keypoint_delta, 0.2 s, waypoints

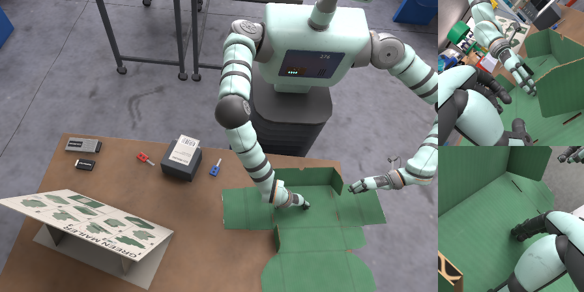R 302 1010 362, 3 100 -1, 100 -3 5, 81, tips 13 -10 103, 17 89 104, 3 90 105. L 504 929 389, -38 92 -7, 90 38 19, 14, tips 14 -21 90, 14 -58 92, 5 -37 62. Base. Camera 1023, 4 86 52, 100 -4 0

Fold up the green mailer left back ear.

R503508499492498503493504503t501505501i500500500m500500502 L503508460536508501513508491t499508501i499492500m500500499 B500500500
